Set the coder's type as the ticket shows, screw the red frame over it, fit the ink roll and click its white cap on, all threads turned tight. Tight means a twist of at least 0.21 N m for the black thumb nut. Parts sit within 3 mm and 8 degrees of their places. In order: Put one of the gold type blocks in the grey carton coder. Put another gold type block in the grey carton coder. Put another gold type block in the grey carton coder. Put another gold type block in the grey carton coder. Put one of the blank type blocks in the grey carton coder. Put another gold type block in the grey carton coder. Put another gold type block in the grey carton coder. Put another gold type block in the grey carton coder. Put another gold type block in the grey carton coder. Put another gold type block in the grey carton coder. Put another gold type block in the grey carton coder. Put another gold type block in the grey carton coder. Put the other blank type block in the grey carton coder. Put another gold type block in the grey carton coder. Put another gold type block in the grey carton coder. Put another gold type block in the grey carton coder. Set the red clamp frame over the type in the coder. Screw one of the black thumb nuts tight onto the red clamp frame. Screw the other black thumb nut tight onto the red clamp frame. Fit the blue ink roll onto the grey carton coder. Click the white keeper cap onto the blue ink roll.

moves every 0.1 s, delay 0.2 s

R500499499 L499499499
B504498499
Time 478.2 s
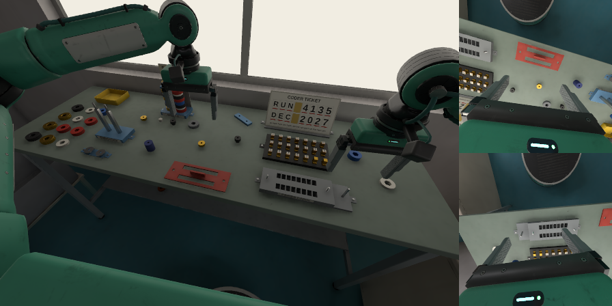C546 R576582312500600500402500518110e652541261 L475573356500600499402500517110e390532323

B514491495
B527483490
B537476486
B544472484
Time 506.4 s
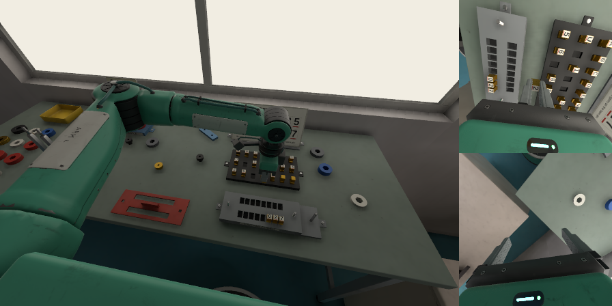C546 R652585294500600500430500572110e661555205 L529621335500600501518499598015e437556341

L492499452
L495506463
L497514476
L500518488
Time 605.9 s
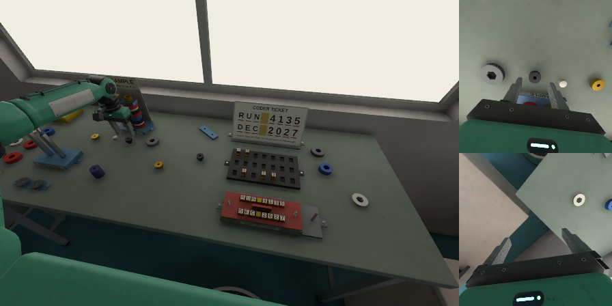C546 R653584294500600500430500572110e662555205 L386628401499600500402499518056e368559310

L500518497
L501516497
L501509498
hold
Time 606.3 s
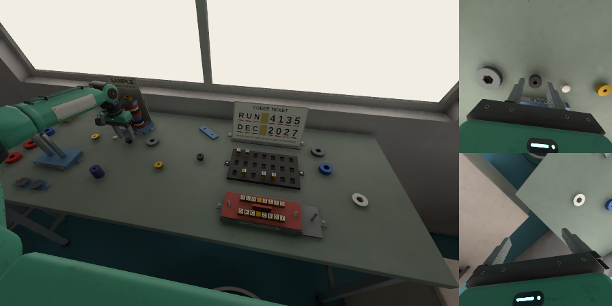C546 R653584294500600500430500572110e662555205 L386633400500600500402500518046e368561310

hold
L499499498500500500479
hold
hold
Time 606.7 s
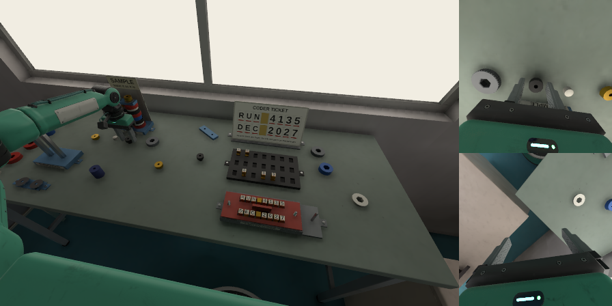C546 R653584294500600500430500572110e662555205 L387636400500600500402500518046e368562310

hold
L500497499
L500485499500500500496e501492502
L502471498
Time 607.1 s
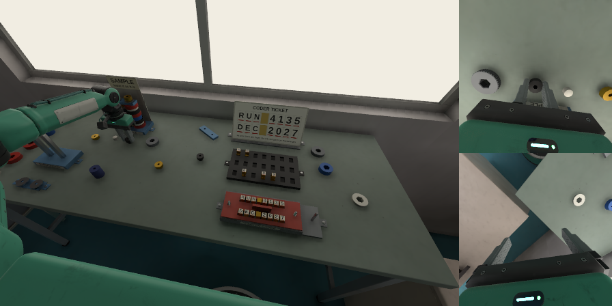C546 R653584294500600500430500572110e662555205 L386636399500600500402500518028e368562310

L508459493
L516455487500499500500
L527462480500496500500
L537474474500493500500e493490491
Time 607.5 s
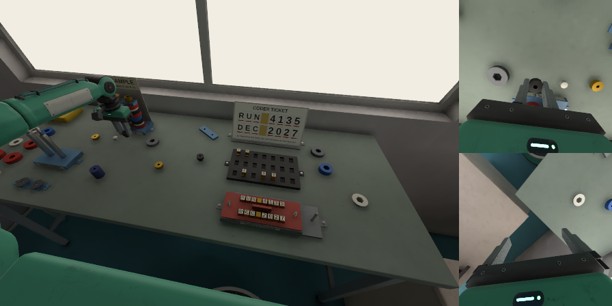C546 R653584294500600500430500572110e662555205 L389623398500600500402500518028e366558308

L543486470500491499500e494493492
L545494467500490499500e496497495
L545499466499491499500e499500499
L545499467499492499500e501498501
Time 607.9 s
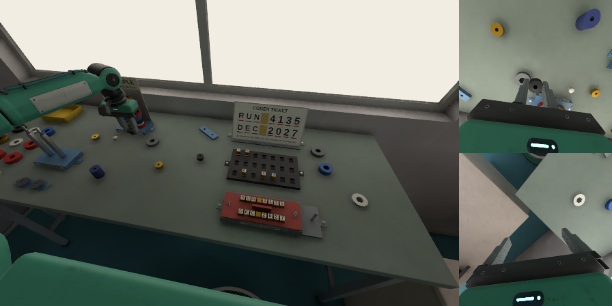C546 R653584294500600500430500572110e662555205 L405613386500600501400500507028e362553304

L546501467500492500500
L546500467500492500500
L546500467499492499500
L545500467499492499500
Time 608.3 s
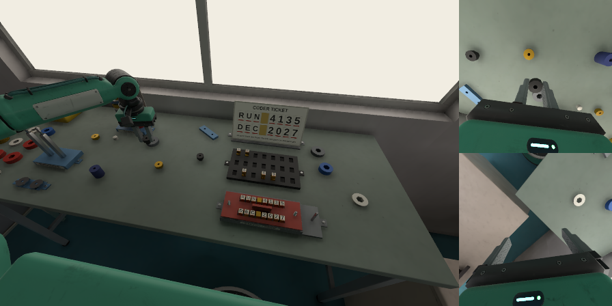C546 R653584294500600500430500572110e662555205 L425613372499600501400499494028e362552304

L545500467500492499500e514496515
L545499467500492499500
L545499467500492500500
L545500467500492500500
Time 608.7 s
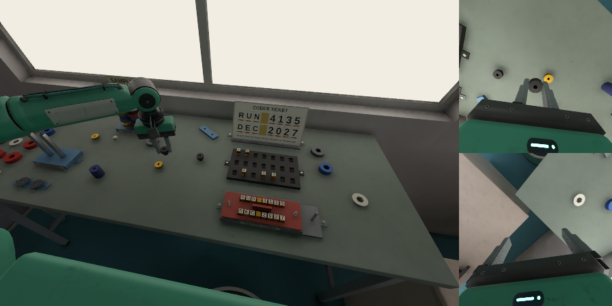C546 R653584294500600500430500572110e662555205 L446613358499600501402500482028e366552308

L545500467499492499500
L544500467499492499500e530495524
L544499467500492499500
L544499468500492500500
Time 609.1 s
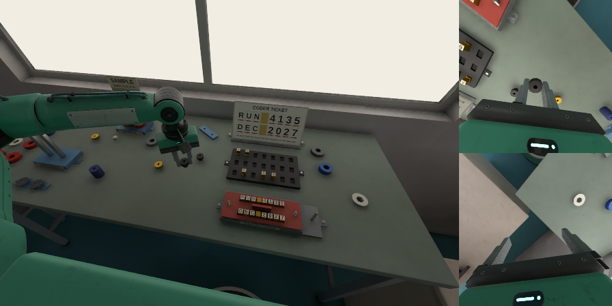C546 R653584294500600500430500572110e662555205 L466613344499600500405499470028e376551317

L544500468500492500500
L543500468500492499500
L538501471500492499500
L532503475499493499500e537498515
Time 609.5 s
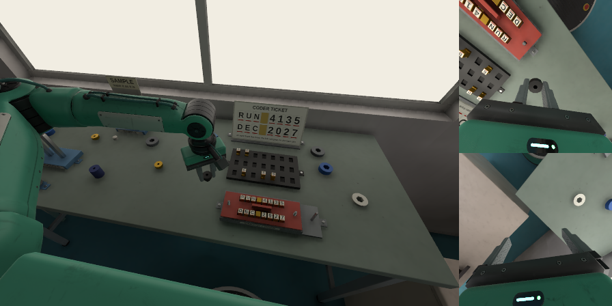C546 R652584294500600500430500572110e662555205 L486613330498600501409499458028e392550328

Re500499501 L523509482499496499500e528503511
L514516489
L506520494
L502520497
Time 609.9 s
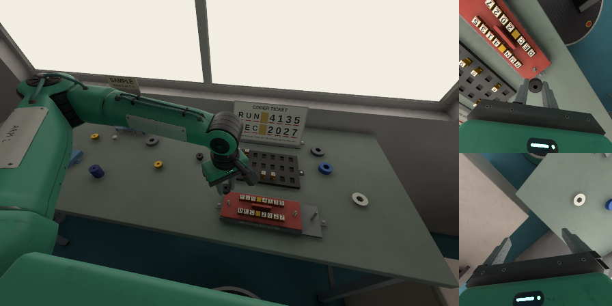C546 R652584294500600500430500572110e661556206 L499616321499600500413499451028e407550335

L500511499
hold
hold
hold
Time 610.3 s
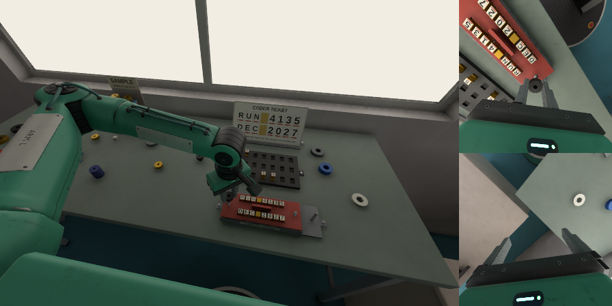C546 R652584294500600500430500572110e662555205 L500623320499600500413499451028e410555336

hold
L499501499
L499503499
L499503499
L499503499
L499503499
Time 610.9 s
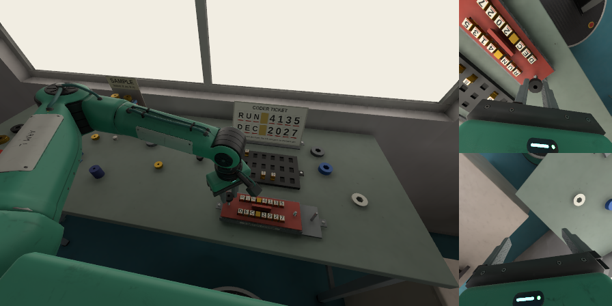C546 R652584294500600500430500572110e662555205 L500624320499600500413499451028e410556337

L499504499
L499504499
L499503499
L499503499
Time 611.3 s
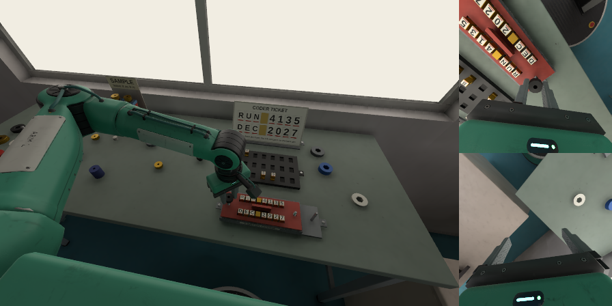C546 R652584294500600500430500572110e662555205 L500625320499600500413499451028e411557337

L499504499501499500500
L499504499
L499503499500500500500
hold
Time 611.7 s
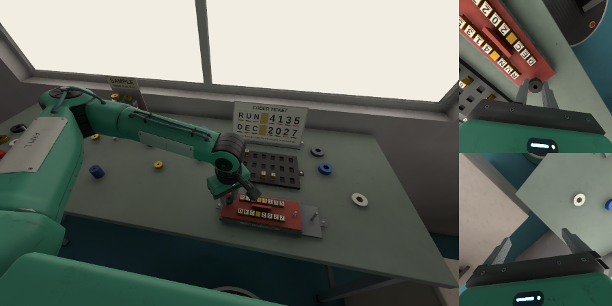C546 R652584294500600500430500572110e662555205 L500628320499600501413499451028e411558337

L499501499
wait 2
L499500499
L499499499500504500500
L499499499500522500500
L499499499500540500500e502493501
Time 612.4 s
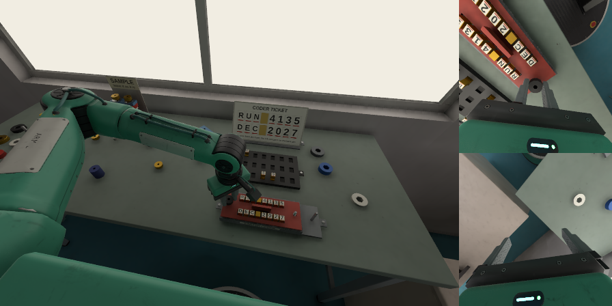C546 R652584294500600500430500572110e662555206 L500628320499600501413499451028e411558337

L499499499500549501500
L499499499500551501500
L499499499499551501500
L499499499499551501500e502494501
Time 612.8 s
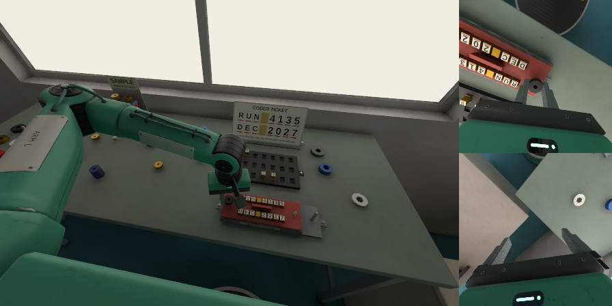C546 R652584294500600500430500572110e662555205 L500628320499600501400499499028e411556337

Re500500502 L499499499500551501500
L499499499500550501500
L500499499500550501500
L500499499500551500500e504494500
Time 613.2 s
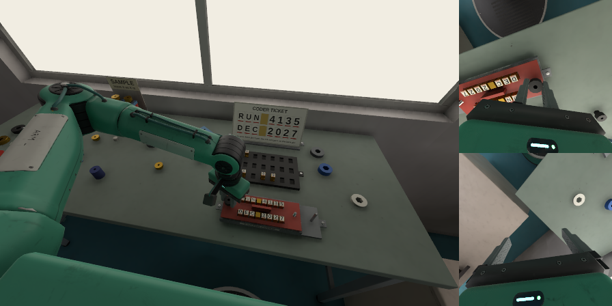C546 R652585294500600500430500572110e662555205 L500629320499600501428499570028e412555337

Re500499502 L500499498500551500500
L500499498500551500500
L500499498499551500500
L500499498499551500500
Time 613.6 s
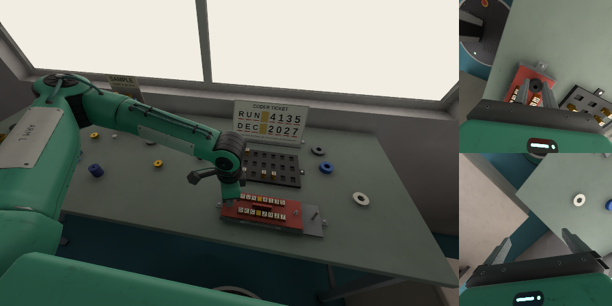C546 R652583294500600500430500572110e662555206 L500627320498600501497499600028e412551337

L500499498499551500500
L500499498499551500500
L499500497499551501500e501496501
L499500497499550501500
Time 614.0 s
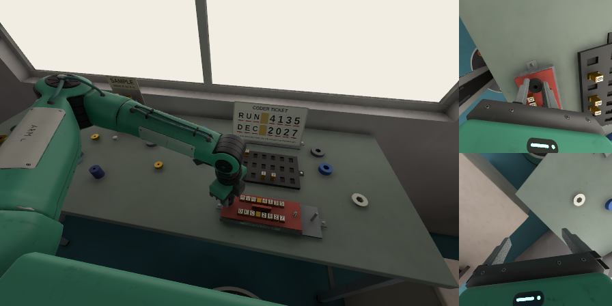C546 R652584294500600500430500572110e662555205 L500629320499600501568500573028e413551337

L499499497499551501500
L499499497499551500500
L499499497499550500500e501495500
L499499497499551501500
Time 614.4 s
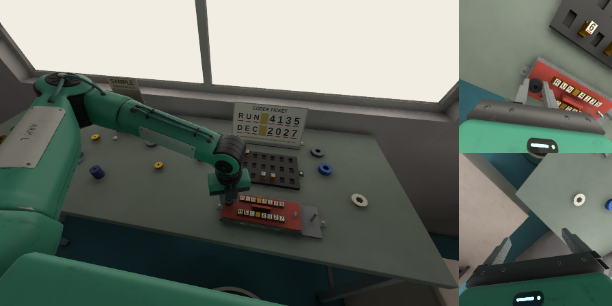C546 R652585294500600500430500572110e662555205 L500629320498600501599501515028e413550337

L499499497499551501500
L499500497499551501500
L498500497499551501500
L498500497499547501500e503495500
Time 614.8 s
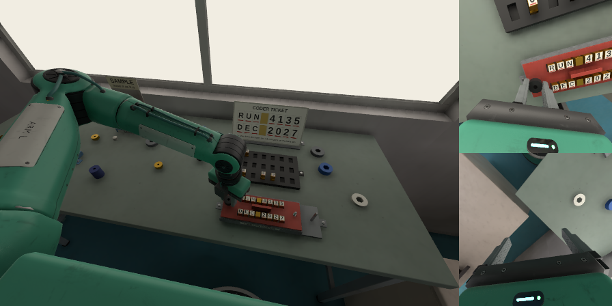C546 R652584294500600500430500572110e662555205 L500629320499600501575502434028e413548337

L498499498499529500500
L498499498500510500500
hold
hold
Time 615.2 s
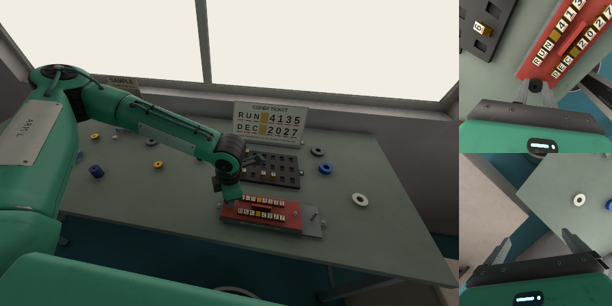C546 R652584294500600500430500572110e662555205 L500628320499600501521501402028e413546337

L498499498500500501511
hold
hold
L499500499
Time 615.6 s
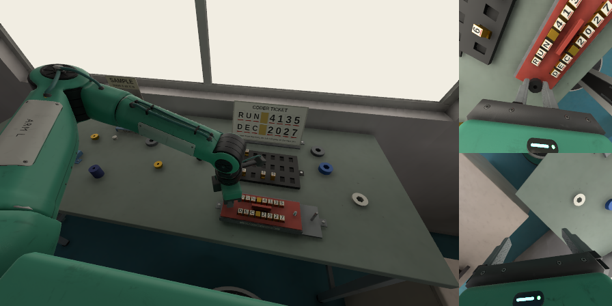C546 R652584294500600500430500572110e662555205 L500628320498600501519501402034e414546337

L499500499500496500500
L499500499500478499500
L499499499500458499500
L499499499500449500500
